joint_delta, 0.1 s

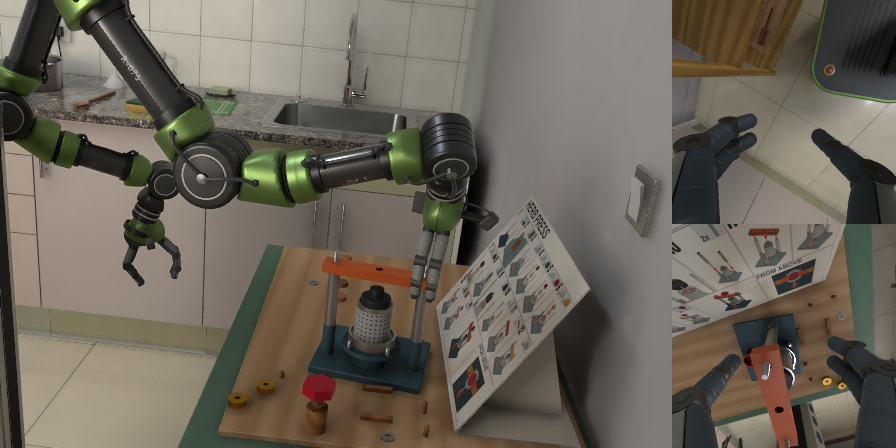R joints 26 32 77 39 -102 108, 619 -414 1024, -5 -1 -100, -54 -84 4, 95, tips 0 -57 146, 12 55 146, -12 55 146. L joints 3 -29 100 0 -97 0, 232 228 741, 24 1 -97, -97 -5 -25, 59, tips 0 39 145, 12 -37 146, -12 -37 146. Torso joints 728. Base. Camera 155 -1387 1500, 28 89 -35, 96 -26 9

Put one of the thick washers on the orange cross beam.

R542517411494565450480t500511500i500488498m500488498 L500499501500500500501t500500500i500500500m500500500 B500500500
